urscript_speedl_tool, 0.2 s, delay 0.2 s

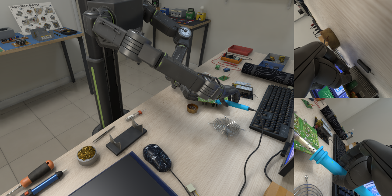R 353 454 618, 47 88 3, 69 -39 62, 16, tips 13 23 104, 18 51 105, 3 51 105, -11 50 103, -23 47 92. L 269 525 752, 93 31 -18, 24 -17 96, 1, tips 13 -29 105, 13 -47 106, 6 -37 56, -9 -35 50, -18 -34 46. Base. Camera 553, 0 57 82, 100 1 0

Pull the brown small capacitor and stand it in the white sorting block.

speedl(in_tool([0.000, 0.000, 0.000, 0.00, 0.00, 0.00]), a=5) # right
rq_move(253) # right
set_thumb([0.000, 0.000, 0.000]) # right
set_index([0.000, 0.000, 0.000]) # right
set_middle([0.000, 0.000, 0.000]) # right
set_ring([0.000, 0.000, 0.000]) # right
set_little([0.000, 0.000, 0.000]) # right
speedl(in_tool([0.000, 0.000, 0.000, 0.00, 0.00, 0.00]), a=5) # left
rq_move(255) # left
set_thumb([0.000, 0.000, 0.000]) # left
set_index([0.000, 0.000, 0.000]) # left
set_middle([0.000, 0.000, 0.000]) # left
set_ring([0.000, 0.000, 0.000]) # left
set_little([0.000, 0.000, 0.000]) # left
set_base([0.000, 0.000, 0.00])
